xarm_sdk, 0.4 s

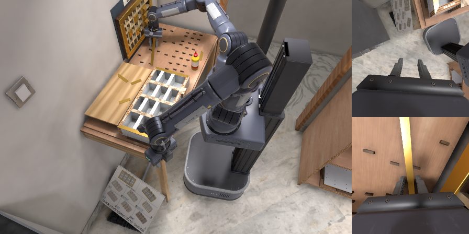R 553 -467 856, 8 2 -100, 98 17 9, 31. L 279 424 1052, 0 -1 -100, -58 -81 1, 40. Base. Camera 151 770 1879, 12 -55 -83, -98 -19 -2
right.set_servo_cartesian([552.9, -467.4, 855.7, 175.1, -0.1, 99.8])
right.set_gripper_position(240)
left.set_servo_cartesian([279.4, 424.0, 1052.0, 179.6, -0.1, -35.8])
left.set_gripper_position(307)
base.move(0.0, 0.0, 0.0)

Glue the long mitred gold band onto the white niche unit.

right.set_servo_cartesian([553.6, -466.3, 852.4, 175.0, 0.1, 99.6])
right.set_gripper_position(100)
left.set_servo_cartesian([279.2, 424.0, 1051.9, 179.6, -0.1, -35.8])
base.move(-0.1, 0.0, 0.0)
